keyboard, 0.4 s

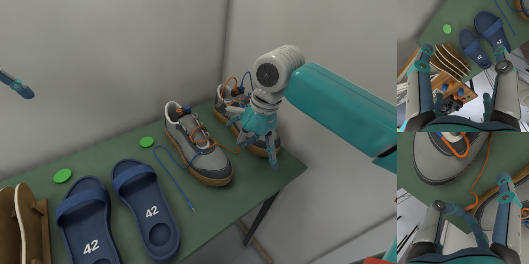R 132 369 334, -5 100 6, 82 1 58, 0, tips 0 -5 112, 79 0 120, 0 7 112, -86 0 117. L -309 150 193, 0 100 0, 81 0 59, 126, tips 0 73 123, 73 0 123, 0 -73 123, -73 0 123. Base. Head -36 44. Camera 462, 0 70 71, 100 0 0

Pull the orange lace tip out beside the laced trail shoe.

R> d11 f65 s25 k3 l2
